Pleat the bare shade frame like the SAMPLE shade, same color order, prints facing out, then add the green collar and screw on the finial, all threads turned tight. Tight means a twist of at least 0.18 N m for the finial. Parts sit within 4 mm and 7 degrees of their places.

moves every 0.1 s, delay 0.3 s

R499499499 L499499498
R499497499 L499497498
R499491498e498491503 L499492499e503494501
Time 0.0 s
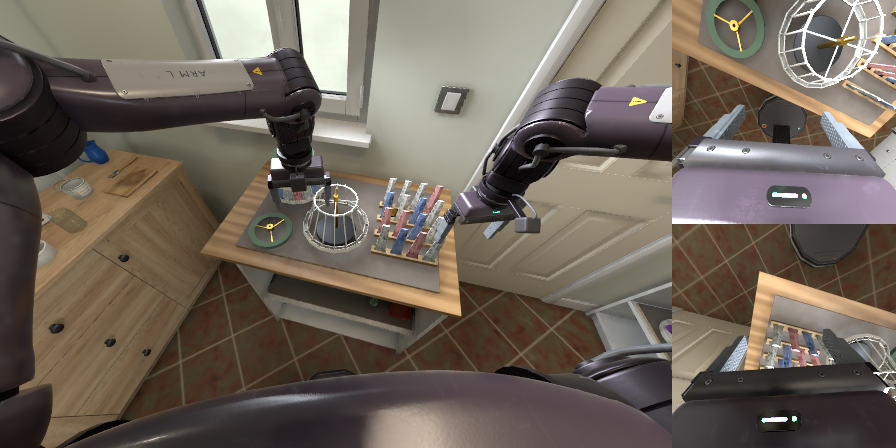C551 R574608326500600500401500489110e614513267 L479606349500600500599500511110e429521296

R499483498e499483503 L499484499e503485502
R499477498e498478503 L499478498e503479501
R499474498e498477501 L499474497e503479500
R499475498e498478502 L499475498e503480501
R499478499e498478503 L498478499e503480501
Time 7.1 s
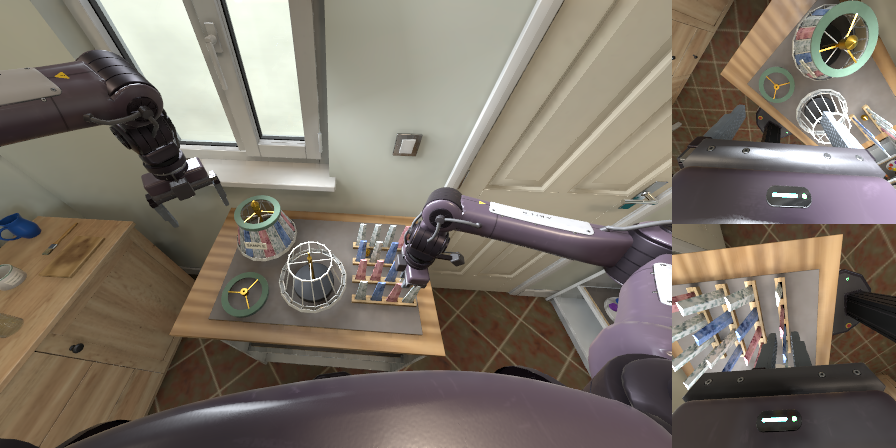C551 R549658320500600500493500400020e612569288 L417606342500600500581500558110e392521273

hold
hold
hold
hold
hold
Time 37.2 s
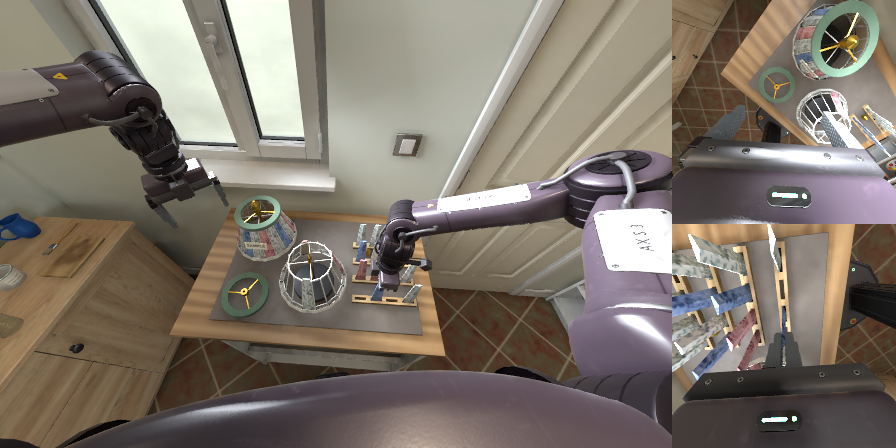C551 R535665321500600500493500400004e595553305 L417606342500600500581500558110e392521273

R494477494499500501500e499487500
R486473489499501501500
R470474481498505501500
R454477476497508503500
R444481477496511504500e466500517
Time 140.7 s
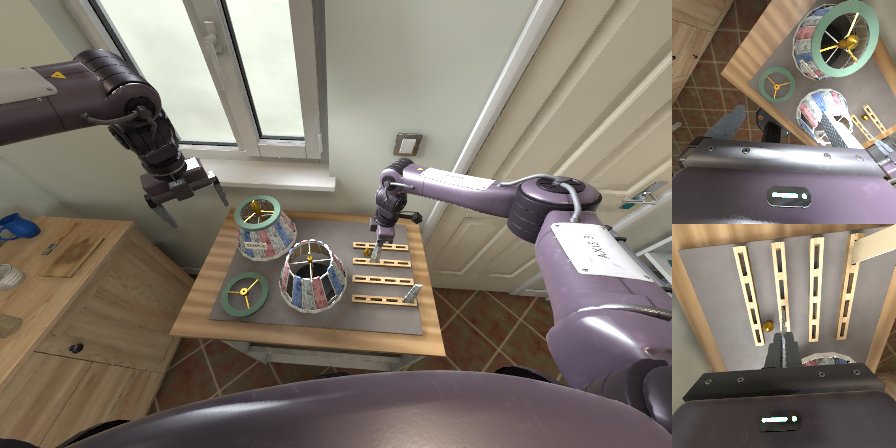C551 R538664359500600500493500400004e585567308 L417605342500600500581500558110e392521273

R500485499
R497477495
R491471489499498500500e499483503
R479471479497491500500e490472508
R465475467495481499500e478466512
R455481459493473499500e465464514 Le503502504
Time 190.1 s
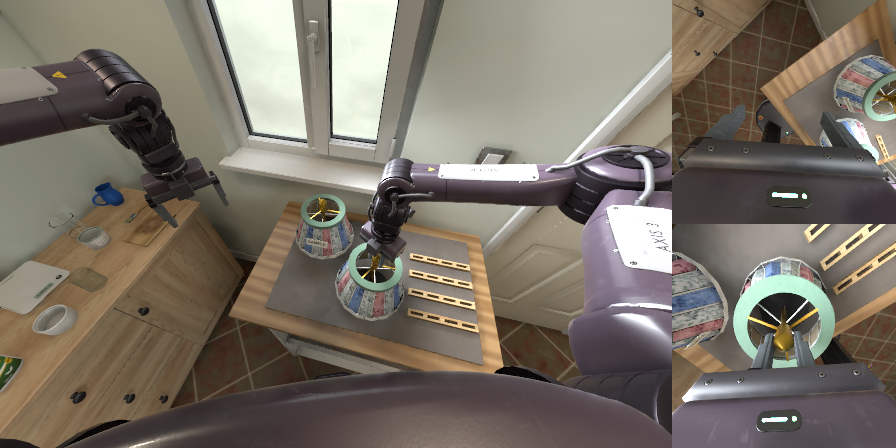C551 R530646332500600500553500415027e594551306 L417606342500600500581500558110e392521273

R503500499500555500500
R503500499500555500500e498501501 Le503500504
R503500498500555500500e497497502 Le503501504
R502500498500555500500
R502500498500554500500
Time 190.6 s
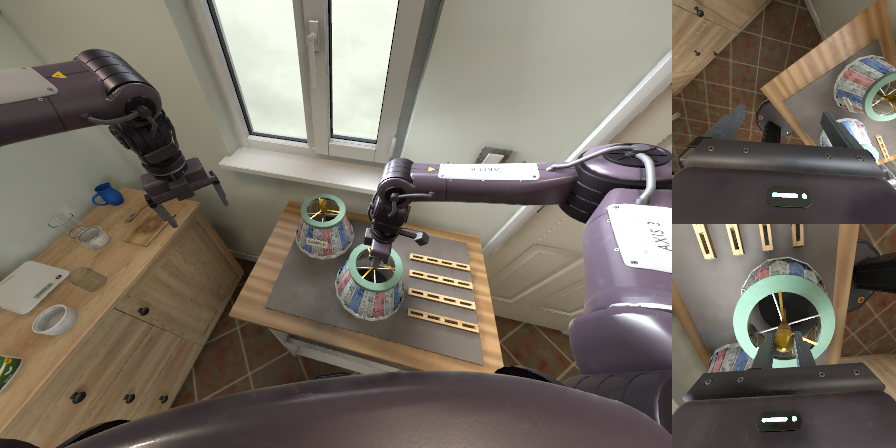C551 R530646332500600500454500411027e594551305 L417605342500600500581500558110e392521273

R502500498500554500500e500507500
R502500498500551500500
R502500498500532500500
hold
hold
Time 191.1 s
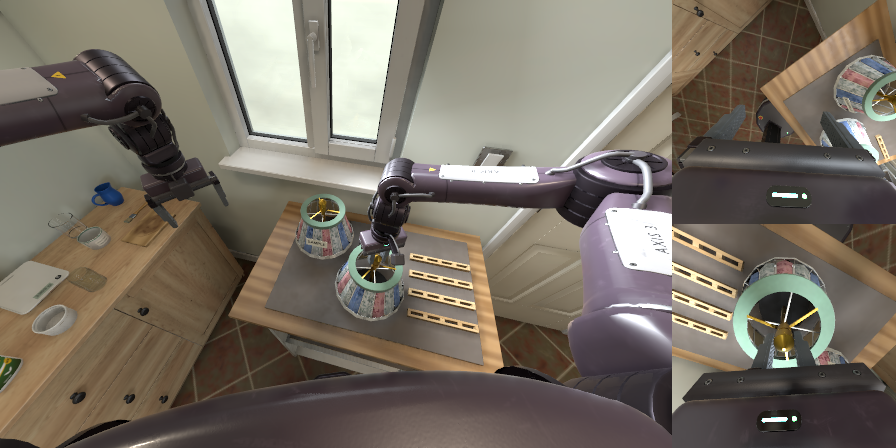C551 R530646332500600500400500494027e595554305 L417606342500600500581500558110e392522273

R502500498500500500500
hold
R502500498500499500510
R502500498500499500508
hold
hold
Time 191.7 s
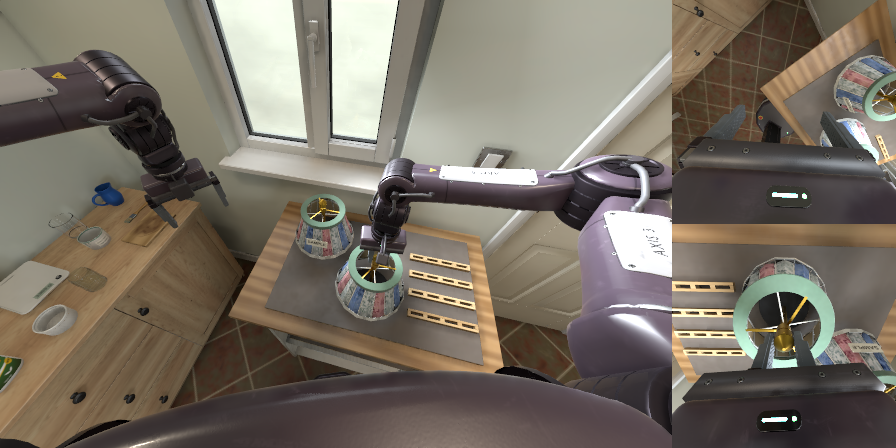C551 R530646332500600500401500514027e595555305 L417606342500600500581500558110e392522273

hold
hold
R499499499500496500500
R499499499500477500500
R500500499500456500500e495493504
R500500499500447500500
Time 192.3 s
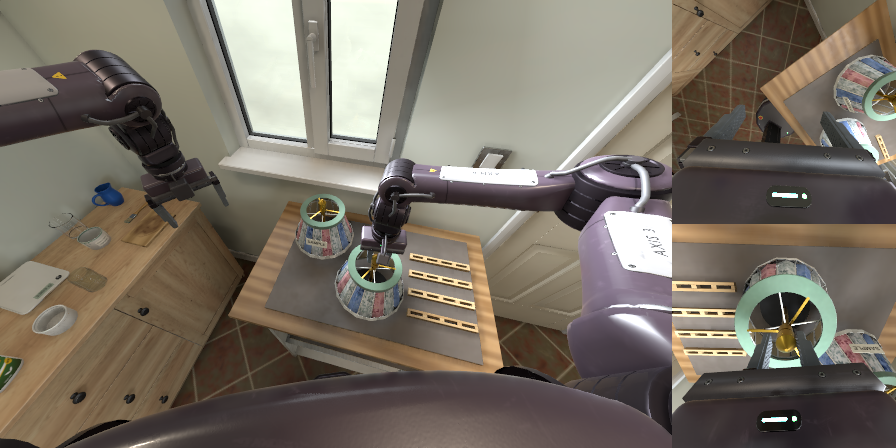C551 R530647332500600500401500512035e595555305 L417605342500600500581500558110e391522273

R500499499500446500500
R501499498500445500500e497492502
R501499498500445500500
R501499499500445500500e494489503
R500499499500445500500
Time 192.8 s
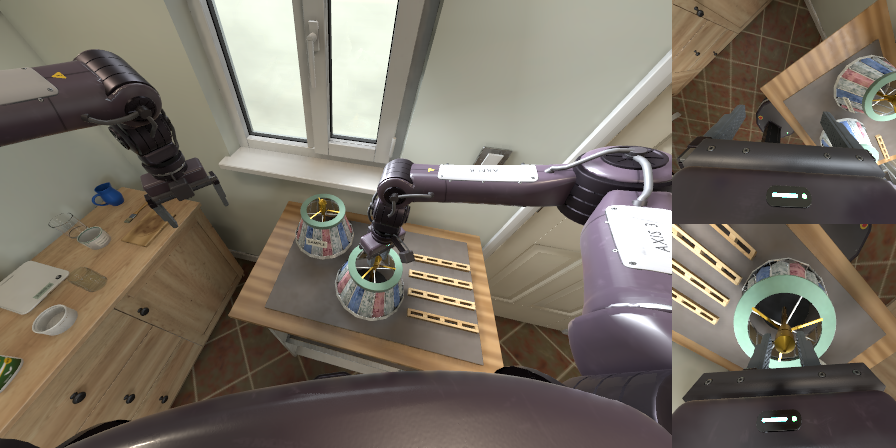C551 R530646332500600500426500433035e594550306 L417605342500600500581500558110e392522273

R500499499500446500500
R501500498500446500500
R501499499500445500500e494490502
R501499499500445500500
R500499499500446500500
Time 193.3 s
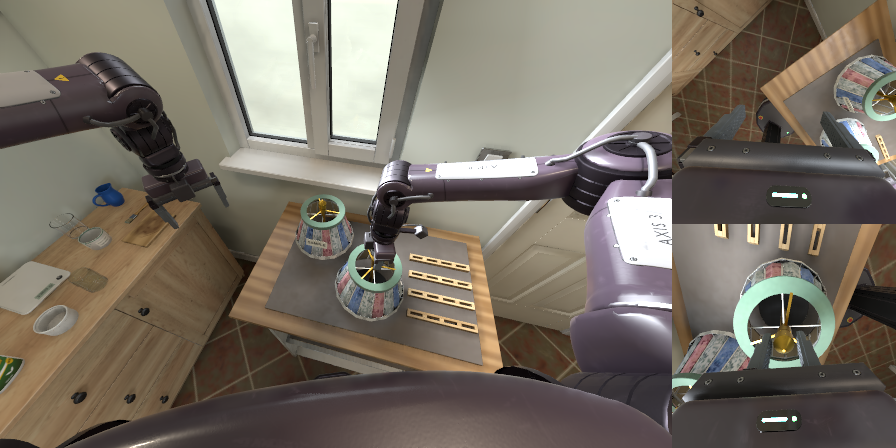C551 R530647332500600500521500402035e592546306 L417606342500600500581500558110e392522273

R500499499500446501500e492489502
R501500499500445501500
R501499499501445500500
R500499498500446500500
R500499499500446500500e494497502
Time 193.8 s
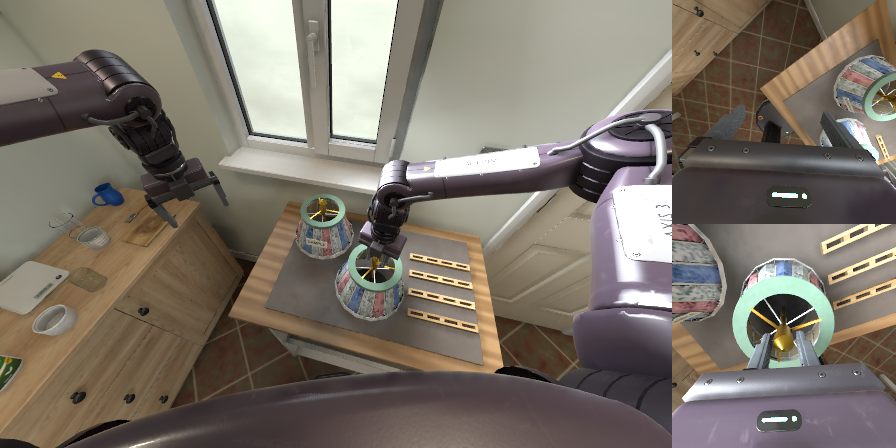C551 R530646332500600500595500469035e589539307 L417605342500600500581500558110e392522273

R501499500500446500500
R501500499500446500500e499502501
R501500498500445500500
R501500498500445500500e499501501
R500499499500445501500
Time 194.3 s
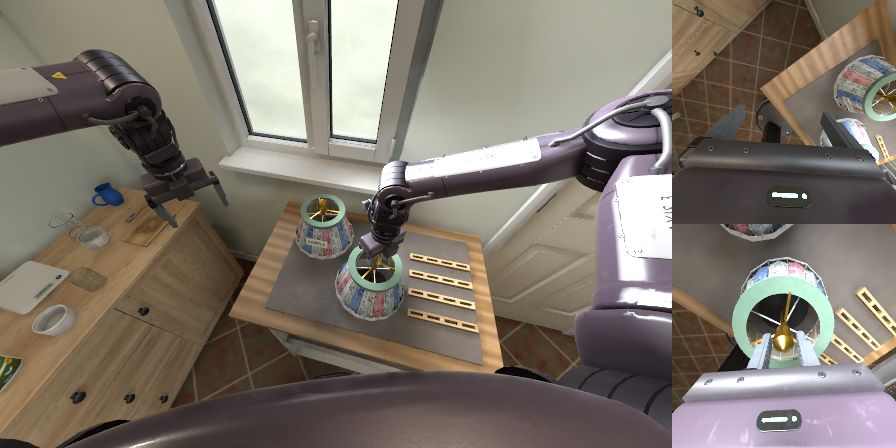C551 R530646332500600500575500566035e588537307 L417605342500600500581500558110e392522273

R501499499500446500500e499503501
R500499499500446500500
R501500499500445500500
R500499499500445500500
R500499498500449500465
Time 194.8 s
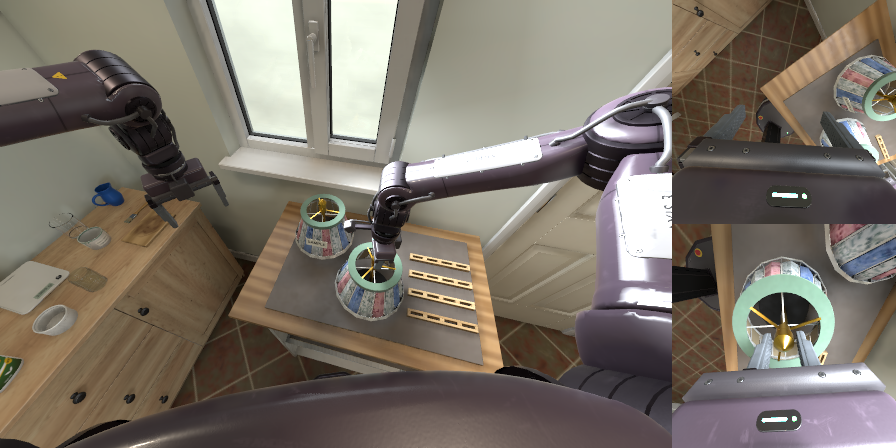C551 R530647332500600500481500598035e588537307 L417606342500600500581500558110e392522273

R501499498500469500500
R501499499500490500500
hold
R501500499500500500500
hold
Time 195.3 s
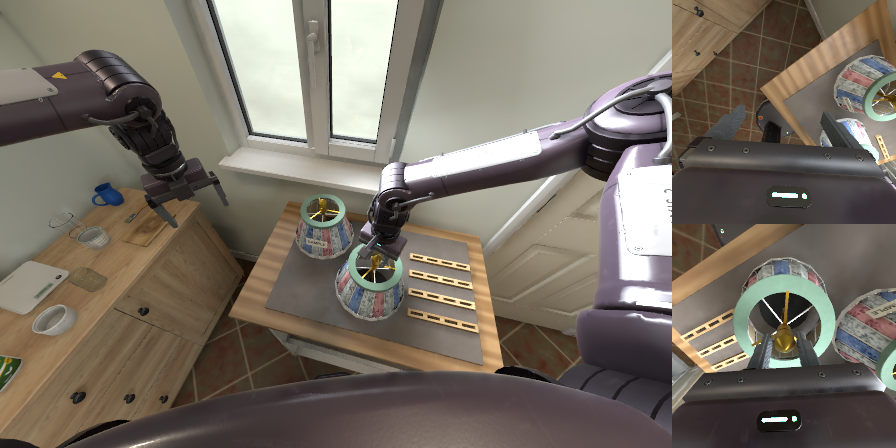C551 R530646332500600500416500554035e585532307 L417606342500600500581500558110e392522273

R502500499500504500500
R502500499500523500500
R502500499500544500500
R502500499500553500500
R501500499500555500500
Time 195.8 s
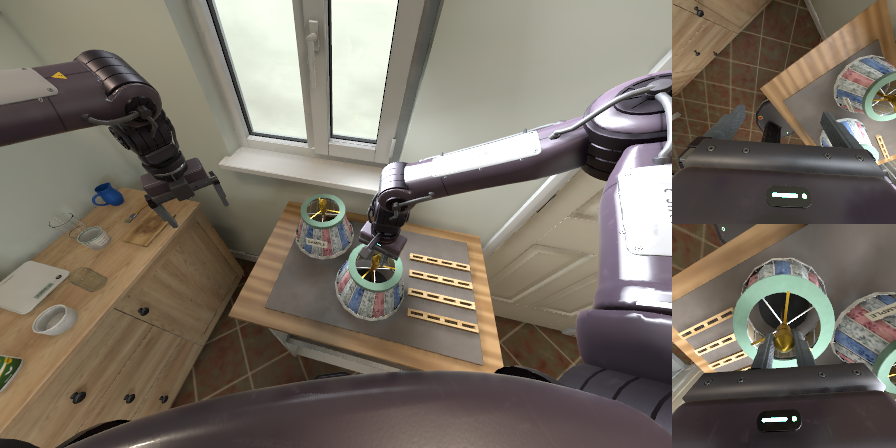C551 R530646332500600500420500560028e586534307 L417606342500600500581500558110e392522273

R501500499500555500500
R501500499500554500500
R502500499500554500500
R502500499500555500500e503510500
R502500499500555500500
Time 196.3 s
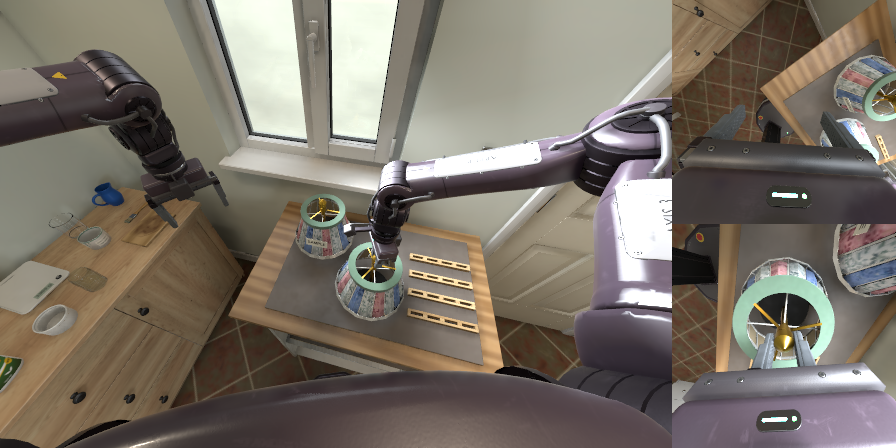C551 R530646332500600500507500600027e590541307 L417606342500600500581500558110e392522273

R502500499500555500500
R502500499500555500500
R502500499500554500500e502507500
R502500499500554500500
R502500499500555500500
